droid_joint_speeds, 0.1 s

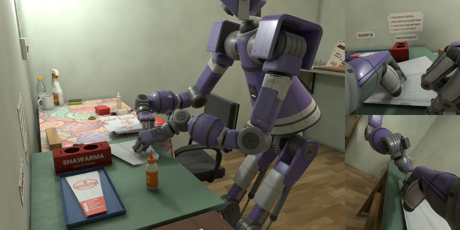R joints 38 30 -11 85 98 -81 -83, 438 -134 27, 3 50 -86, 6 86 50, 0, tips 21 44 80, 17 48 125, 6 43 74, -10 40 67. L joints 39 6 -53 95 -35 -61 97, 511 -72 11, 44 -40 -80, -87 -42 -27, 0, tips 21 -44 81, 18 -47 124, 6 -44 74, -10 -40 66. Torso joints 446. Base. Camera 675 989 458, -27 -92 -27, -96 29 -1

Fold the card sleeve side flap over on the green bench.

[0.01, -0.03, -0.01, -0.21, 0.00, -0.02, -0.19, 1.00, 0.000, 0.000, 0.000, 0.000, 0.000, 0.000, 0.000, 0.000, 0.000, 0.000, 0.000, 0.000, -0.01, -0.01, 0.00, -0.08, -0.03, 0.06, 0.04, 1.00, 0.000, 0.000, 0.000, 0.000, 0.000, 0.000, 0.000, 0.000, 0.000, 0.000, 0.000, 0.000, 0.000, 0.000, 0.000, 0.00]
